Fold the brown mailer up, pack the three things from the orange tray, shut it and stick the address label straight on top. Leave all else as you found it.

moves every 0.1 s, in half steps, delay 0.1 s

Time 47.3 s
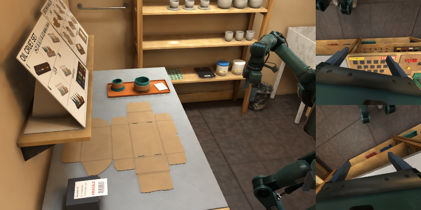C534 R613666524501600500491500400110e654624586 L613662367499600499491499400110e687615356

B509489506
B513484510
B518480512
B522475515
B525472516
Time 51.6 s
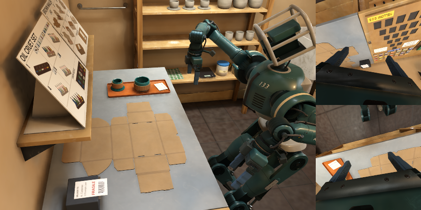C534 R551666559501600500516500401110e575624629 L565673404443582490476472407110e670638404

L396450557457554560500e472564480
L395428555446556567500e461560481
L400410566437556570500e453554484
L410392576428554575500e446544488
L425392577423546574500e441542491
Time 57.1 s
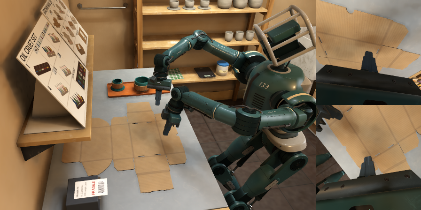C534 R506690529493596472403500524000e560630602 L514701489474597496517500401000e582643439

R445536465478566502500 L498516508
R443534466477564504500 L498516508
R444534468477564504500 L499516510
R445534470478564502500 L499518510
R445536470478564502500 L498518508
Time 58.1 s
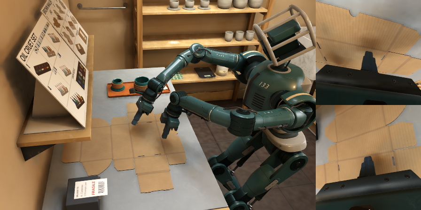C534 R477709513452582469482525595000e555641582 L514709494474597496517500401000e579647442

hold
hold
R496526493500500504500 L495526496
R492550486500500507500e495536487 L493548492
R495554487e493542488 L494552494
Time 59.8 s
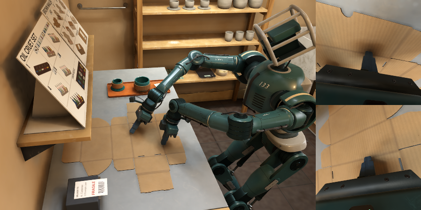C534 R476719511450581469484526595000e553649580 L514718493473596496517500401000e579652441

R556512509504494475500 L555508507
R561514508504492472500 L561508508
R562514510506492471500 L561508508
R562514510505492469500 L561508508
R564514511505494469500 L561508508
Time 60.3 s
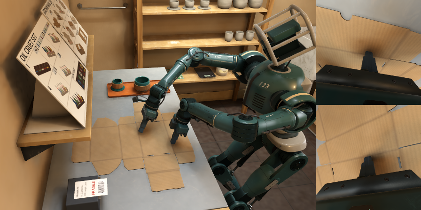C534 R490719514469590470484526595000e553647585 L527718495473596496517500401000e582650436

R564516511506494471500 L561508508
R563516509506492471500 L562508507
R563516509507492468500 L561508508
R562516510505492469500 L560508507
R553514508505494476500 L551508507
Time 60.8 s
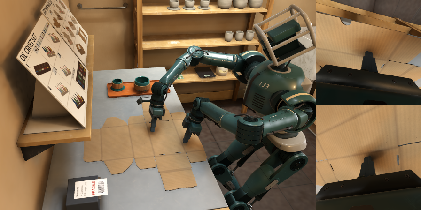C534 R503719516490596472484526595000e553647588 L540718497473596496517500401000e584649433

R542514508505496481500 L538508505
R525514504 L520508502
L509508499
hold
hold
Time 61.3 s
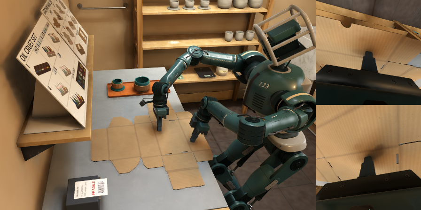C534 R511719517503597474485526595000e553648589 L548718499473596496517500401000e585648432

R504518500 L519490505500500500500
R504524500 L539474512498500501500
R504524500501498497500 L563472516499498505500e503472505
L582488521499496505500
L594500521500496507500
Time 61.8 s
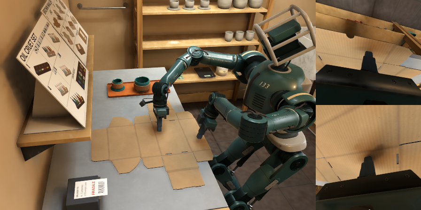C534 R511720517503597474485526595000e553648589 L558714501471596495518500402000e585645432

L587506518498498508500
L540532509497498511500
L490560499496498514500
L464570494498500513500
L464556494499502510500
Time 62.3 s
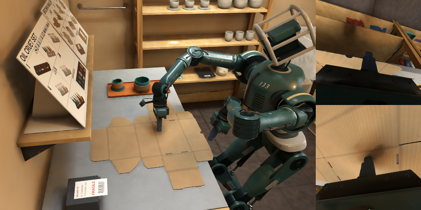C534 R511720517503597474485526595000e553648589 L569722504462592492520500402000e581647438

R504524500 L474514495499500505500
L484470496
L486444496502500499500
L482438497502500496500
L474436495502500492500e521456485
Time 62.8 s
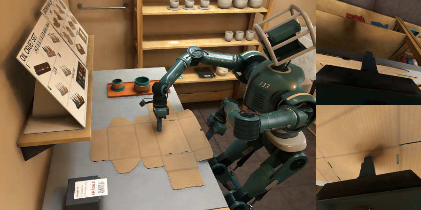C534 R511720517503597474485526595000e553648589 L564720503459591492519500402000e582647437

L464438494501500490500
L454442493504500486500
L446450490504500484500
L438460490504500484500
L435470488504500484500
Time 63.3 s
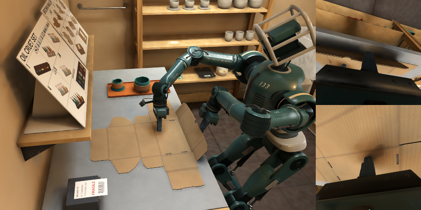C534 R511720517503597474485526595000e553648589 L555705501470595494519500402000e587640432

L432482487504500484500
L427492487502500485500
L427508487501500490500
L432520487
L457518491500500500500
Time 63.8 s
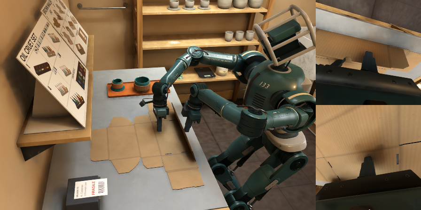C534 R511720517503596474485526595000e553648589 L538703498483598496519500402000e584642435

L481508495500500500500
hold
hold
R505528501 L488510495
R505532501 L479518492
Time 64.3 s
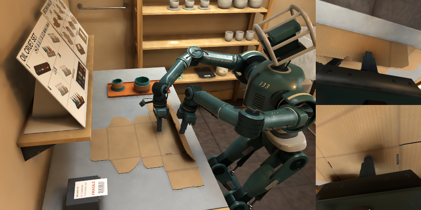C534 R511720517503596474484526595000e553648589 L534704497483598497519500402000e583643436

R505534501 L477520493
L483520494500500500500
L484520496
L483522494
L483524494
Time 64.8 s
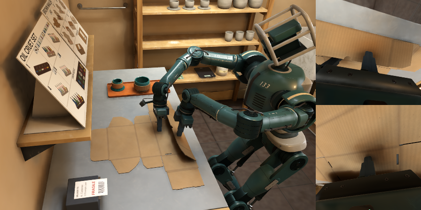C534 R511720517502596473484527595000e553648589 L531708496483598497519500402000e582646437

L483526494
L483528494
L483530494
L483532494
L483534494
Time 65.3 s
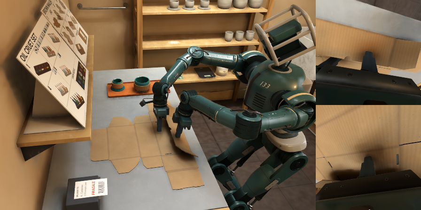C534 R511720517502596473484527595000e553648589 L529710496482598497519500402000e582647437

L483532494
hold
hold
hold
hold
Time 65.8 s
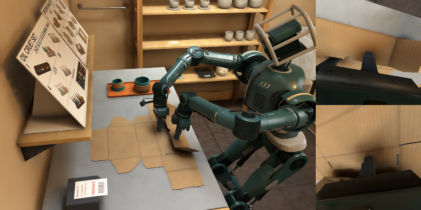C534 R510720517502596473484527595000e553648589 L528711495482598497519500402000e581648438

L491518496
hold
hold
hold
hold
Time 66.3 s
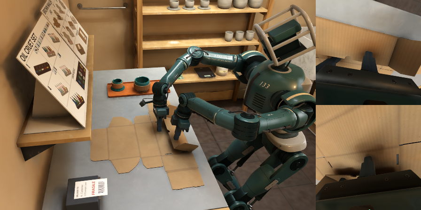C534 R510720517502596473484527595000e553648589 L528713495482598497519500402000e581649438

hold
hold
L507490500500496500500
L518470503502490499500e509472495
L534460506504476500500e513468490
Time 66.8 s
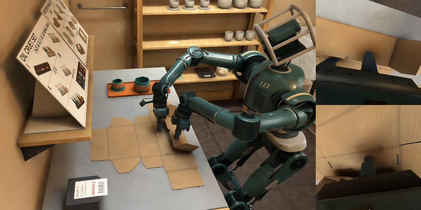C534 R510720517503596474484527595000e553648589 L529709496482598497522501402000e582646437

L542460508507460500500
L549466508508448502500
R504526502501500497500 L552472509510440501500
R499494510490498494500 L552480509510436501500
R493454520479496492540 L549484508510434501500
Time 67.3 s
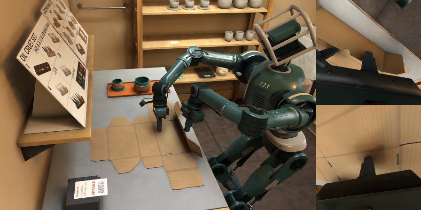C534 R510720517503596473484527595000e553648589 L541701498482598497558508419000e585641434

R489418532468496493540 L536478506511436498500
R487406538462498495540 L522468501510438494540e509476499
R488420554455498492540 L510468497511438491540
R490436569452498489532 L504472495509440492540
R491448582447498489500 L497478495509440495537
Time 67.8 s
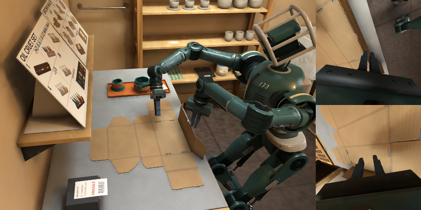C534 R508700528510582444485557581032e556649608 L548694498488599498593511464012e588636433

R492454584444500489500 L491484493506438499500
R491456587444500489500 L486490492506438499500
R492456588444500489500e530542559 L484494493504444500500
R492454588446500490500 L490496494504464500500
R492456584450500490500
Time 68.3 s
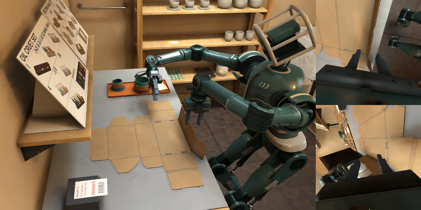C534 R505687550516544412492590544050e564660629 L545691497491600498598509516045e588634433

R495472554468498493500 L499500498500498500500
L500502500
hold
R501502497500500500500
L500504500499500503479
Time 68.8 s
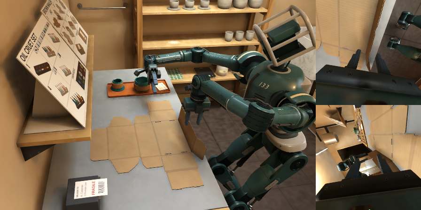C534 R504682559518526405495597526050e566665633 L545691496491600498598509519045e588634433

L505514501500500507500
L510526501498502513500
L505538501
L497542499499500505500e496508500
L493544500
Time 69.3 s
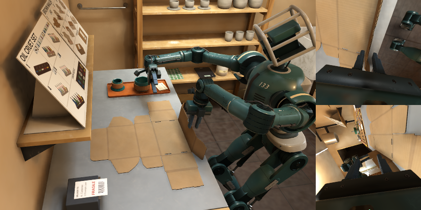C534 R504682560518526405495597525050e567666633 L546697497485599497597516518024e589635432

R501500502500500500514 L495540499500500500476
R508492509502502499500 L497526499
R515480517504502500500
R519474521505502501500
R522474522505502501500 L503494501
